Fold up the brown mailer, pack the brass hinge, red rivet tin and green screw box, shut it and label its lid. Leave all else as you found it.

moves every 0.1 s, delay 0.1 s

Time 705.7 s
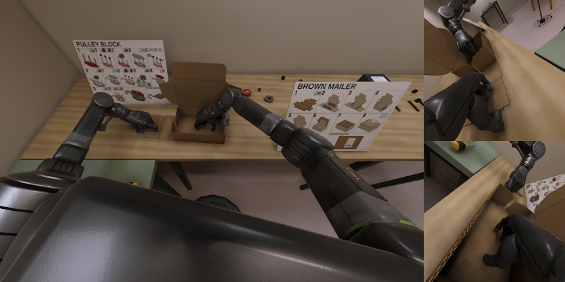C560 R493645356499600501400499506038t515510624i515583625m507543574r490540566l478539560e569589300 L423649353511599500401511500030t516485607i516423608m506457574r491460566l479461559e392601282 E514559

L504502500
L503499500499500498500t501498500
Ri501493500 L503496501499500491500t501498499
L502493501499499483500t502497499
L502490501500499480500
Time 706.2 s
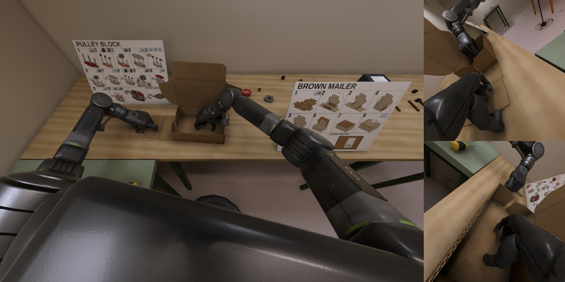C560 R493645356499600501400499506038t516510624i515583625m507543574r490540566l478539560e569589300 L423648353518598500402518500031t516485608i516423608m506457574r491460566l479461559e393601282 E514559

L503490500500500483500
L505489500500500490500t501496498
Ri500494501 L508488500499500495500
L509487500
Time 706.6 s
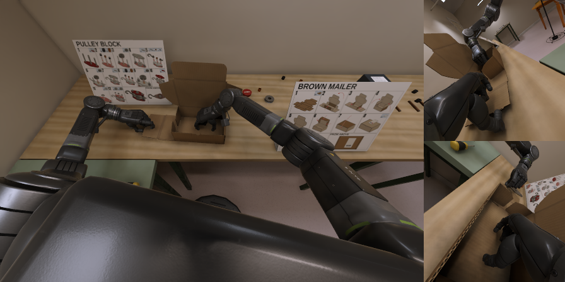C560 R494645356499600501400499506039t516509624i515582625m507543574r490540566l478539560e570589299 L424643353537593500407537500030t517484607i516423608m506457574r491460566l479461559e395602282 E514559

Ri500496501 L509486500t500496498
Rt503503501 L507491500
R508522498i500497500
hold
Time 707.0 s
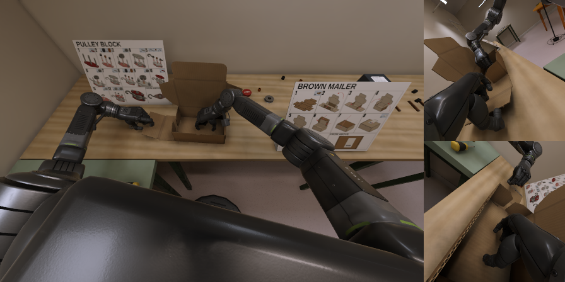C560 R494645356499600501400499506038t515510625i515582626m507543574r490540566l478539560e569589300 L425639353537593500407537500028t517482606i516423608m506457574r491460566l479461559e393602282 E514559

L505501501
Ri500498499 Lt500499499
L507498501
Rt503502500i500499500 L511494501500500501500t499500500
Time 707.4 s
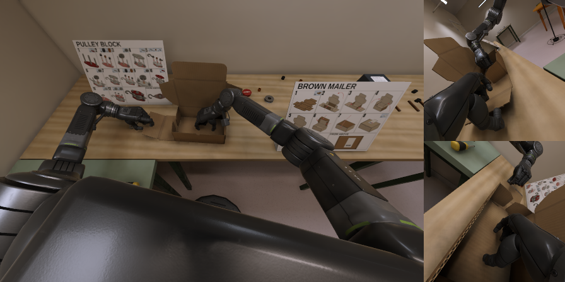C560 R494645356500600501400500506038t515510625i515582625m507543574r490540566l478539560e569589300 L425639353537593500407537500027t517482606i516423608m506457574r491460566l479461559e394602282 E514559

L515487500
L518479500499498501500
Ri500499501 L520473501499496501500
L523469501499494503500
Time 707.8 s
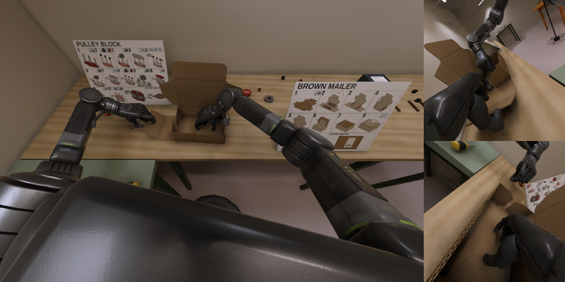C560 R494645356500600501400500506038t516511624i515583625m507543574r490540566l478539560e569589300 L430631353535594501406535497028t516483606i516423608m506457574r491460566l479461559e392601280 E514559

L526468501500492506500t500501500
Ri499498500 L531468501499491508500
L536471500499491509500
L543476500498490509500
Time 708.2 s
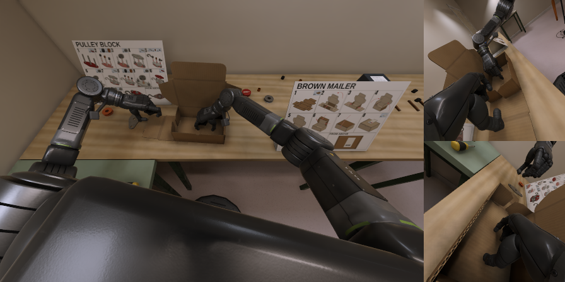C560 R494645356499600501400499506038t515511624i515584625m507543574r490540566l478539560e568589300 L439620353526596503404527487028t516483607i516423608m506457574r491460566l479461559e390600279 E514559

Rt503500500 L547482500498491509500
L551489500498492509500
Rt503500501 L544494500498495507500
L526498500499497504500
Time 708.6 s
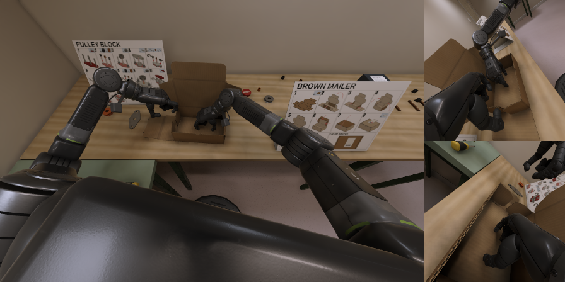C560 R493645356499600501400499506038t515510624i515583625m507543574r490540566l478539560e568589300 L457614352513599503404513476029t516483607i516423608m506457574r491460566l479461559e391598285 E514559

hold
Ri499499501
hold
hold
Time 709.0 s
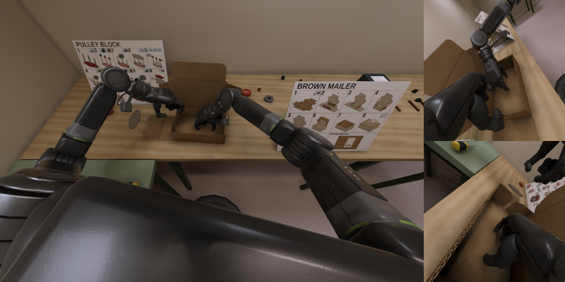C560 R493645356500600501400500506038t515510624i515582625m507543574r490540566l478539560e568589300 L461614351511599503404511474029t516483607i516423608m506457574r491460566l479461559e393598288 E514559

Ri500501500
hold
hold
Ri499501500 L501501502
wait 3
Ri500502501 L478513504499504500500
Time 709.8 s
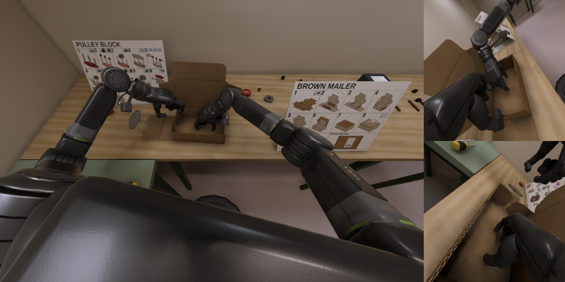C560 R493645356500600501400500506038t515510624i515583625m507543574r490540566l478539560e568589300 L461614351511599503404511474029t516483607i516423608m506457574r491460566l479461559e393598288 E514559

L454525505499509500500e487497482
Rt503499500 L439533505500511500500
Ri499501500 L439533505500511499500
Ri499502500 L441533505500511500500
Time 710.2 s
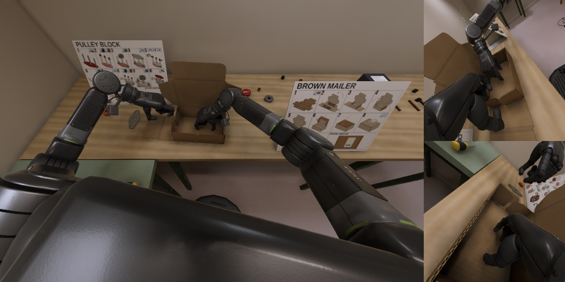C560 R493644356499600501400499506038t516511624i515583626m507543574r490540566l478539560e568589300 L446622352511599502402512483029t516483607i516423608m506457574r491460566l479461559e389597283 E514559

L445532505500510500500
L457535504500508501500
Rt502499501 L472537503500506501500
L487537503
